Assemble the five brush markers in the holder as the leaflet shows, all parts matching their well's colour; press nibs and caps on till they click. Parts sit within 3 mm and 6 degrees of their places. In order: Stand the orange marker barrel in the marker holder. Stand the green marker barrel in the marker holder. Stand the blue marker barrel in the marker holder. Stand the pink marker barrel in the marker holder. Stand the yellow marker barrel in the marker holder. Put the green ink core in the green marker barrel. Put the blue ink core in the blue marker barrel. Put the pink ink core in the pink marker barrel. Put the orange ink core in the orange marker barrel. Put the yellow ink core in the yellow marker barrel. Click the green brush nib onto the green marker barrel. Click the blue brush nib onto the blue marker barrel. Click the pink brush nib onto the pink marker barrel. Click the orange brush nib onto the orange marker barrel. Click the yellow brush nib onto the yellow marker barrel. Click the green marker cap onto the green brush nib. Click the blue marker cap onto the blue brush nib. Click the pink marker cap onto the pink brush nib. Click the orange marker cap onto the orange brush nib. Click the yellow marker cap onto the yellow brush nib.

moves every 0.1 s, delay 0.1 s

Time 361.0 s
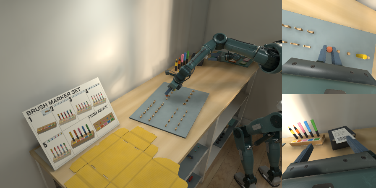C532 R651667681413517546546500589110e764629630 L543680549456586525549500587017e623599571

hold
L500500500
hold
L501499500
L502495506
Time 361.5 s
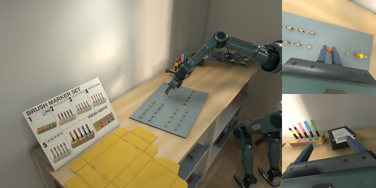C532 R651668681413518546546500589110e764629630 L543677549456586525549500587017e624597571

L505490514500502500500
L509484526499504500500
L512480537500505500500
L515479545500506500500
L517480548500507500500
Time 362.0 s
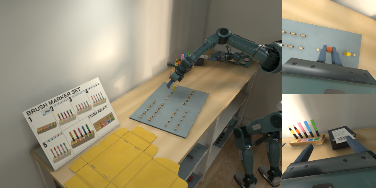C532 R651667681413518546546500589110e764629630 L547669562457586527554501584017e630593578

L517481551500507500500e527486522
L517482551500507499500
L518483551500507499500
L518483551500507500500
L518484551500507500500
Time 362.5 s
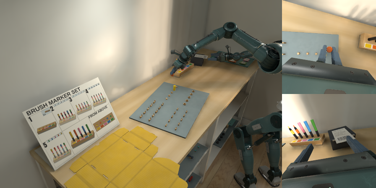C532 R651667681413518546546500589110e764629631 L556660588461586532564501577017e644587590

L517485551501507500500e523495513
L517486551501507500500e521495511
L518485552500507500500e521496510
L518486552500508500500e519501510
L518487552500508500500e517503509
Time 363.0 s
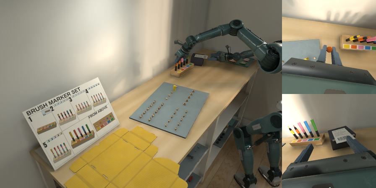C532 R651668681413518546546500589110e764629630 L566652616465586537574501568017e656584597

L518488551500507500500
L518489552501507500500
L518491552501507500500
L517495550500507500500
L515501543500506500500e502510504
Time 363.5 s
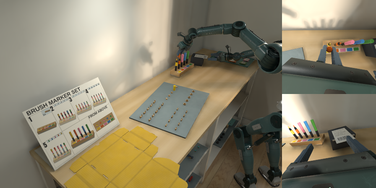C532 R651668681413518546546500589110e764629631 L576646643471586541582500557017e664588602

L512507534501505500500e499509503
L507509521e499507502
L503509510
L501506503
hold
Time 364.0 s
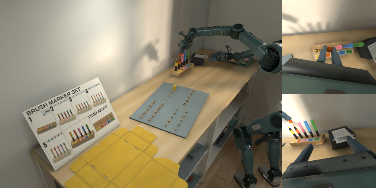C532 R651668681413518546546500589110e764629631 L581650656473586544585500552017e664592603

hold
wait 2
L499503500
L499508500
L499515500
L499519500
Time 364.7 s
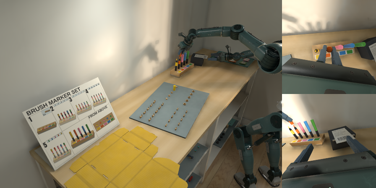C532 R651667681413518546546500589110e764629631 L580652656473586544585500552017e664594604

L499518500
L500515500
L500512500
L500510500
L500509500
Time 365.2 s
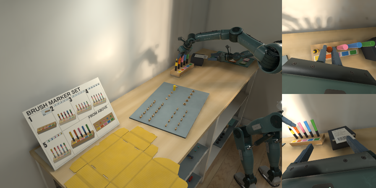C532 R651667681413518546546500589110e764629631 L580660656473586544585500552017e663598605

L501511499499500500500
hold
hold
L499505500
L499501500
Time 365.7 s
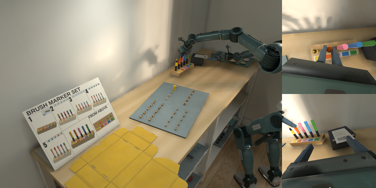C532 R651667681413517546546500589110e764629631 L580660656472585544585501552017e663599605

L499497500
L500495500
L500495500
hold
hold
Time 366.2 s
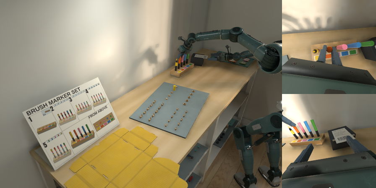C532 R651667681413518546546500589110e764629631 L580659656473586543585501552017e663598605

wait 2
L500502500
L500504500e498498499
L500504500e498498499
L499502500500500500515
L500501500500500500513
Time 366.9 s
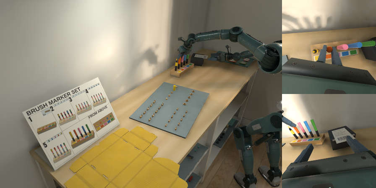C532 R651668681413518546546500589110e764629631 L580660656473586543585501552017e663597604

L500501500
hold
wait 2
L501495498
L501489496
L501481490500499500500
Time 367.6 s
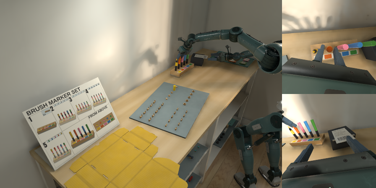C532 R651668681413518546546500589110e764629631 L580660656473586543585501553030e663597604

L499476481500497500500
L495478468500495500500
L491486459500493499500
L487495452499491499500e499484494
L486502448499490500500
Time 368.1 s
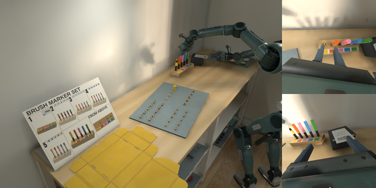C532 R651667681413517546546500589110e764629631 L578650643470586542581500558030e666589603

L486507447500490500500
L485510447500490499500
L485513448499490499500e486497493
L485515449499490500500e486498493
L486517450500490500500e484501493
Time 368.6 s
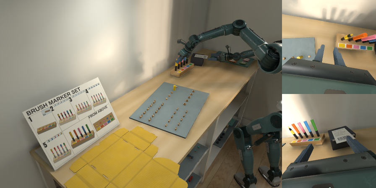C532 R651668681413518546546500589110e764629631 L570654615464586535569500572030e662585600

L486519450500490500500e480504492
L486523452500490500500e478506491
L487527455500491500500
L489531461499493499500
L491533468499494499500
